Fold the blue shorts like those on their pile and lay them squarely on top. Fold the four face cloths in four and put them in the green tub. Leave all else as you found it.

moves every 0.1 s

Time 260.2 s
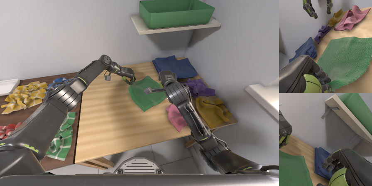C552 R525609352502592539500461592036t515521624i521572625m504573625r488573622l472575609e572618268 L480633377517598507402518492001t512464625i518447626m503448626r487453622l473451609e427579305 E500552

R478524490490508498500e476502508
R479524491490508498500e486496513
R480524491489508499500e492493517
R481524491489508500500e487495514
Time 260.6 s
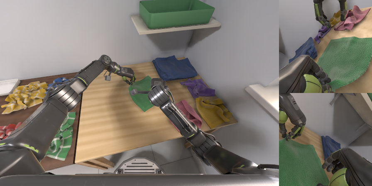C552 R516621347508597523511476596036t515521624i521572625m504573625r488573622l472575609e565618272 L480633377517598507402518492001t512464625i518447626m503448626r487453622l473451609e427579305 E500552

R480524490489508500500e478500506
R479523489489508500500e473501502
R480524490489508500500
R484525492490507500500
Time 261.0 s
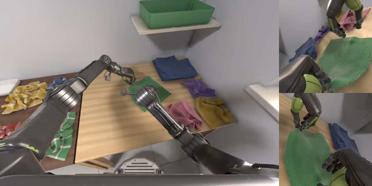C552 R508632342510599506523492597036t515521624i521572625m504573625r488573622l472575609e554618274 L480634377517598507402518492001t512464625i518447626m503448626r487453622l473451609e427579305 E500552

R490528495491506501500
R496529498493505501500
R499525499
R501518499499501500500
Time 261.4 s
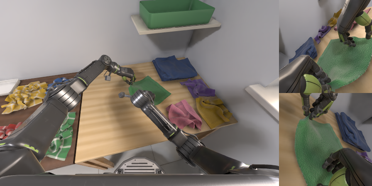C552 R505644341510599497528500596036t515521624i521572625m504573625r488573622l472575609e549619271 L480634377517598507402518492001t512464625i518447626m503448626r487453622l473451609e427579305 E500552

R501509499
hold
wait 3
R501499499
R502499499
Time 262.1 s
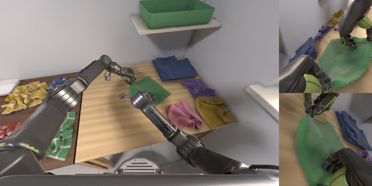C552 R506645341510599497529500596036t515521624i521572625m504573625r488573622l472575609e550619270 L480634377517598507402518492001t512464625i518447626m503448626r487453622l473451609e427579305 E500552

hold
hold
hold
R501500499
R501501499
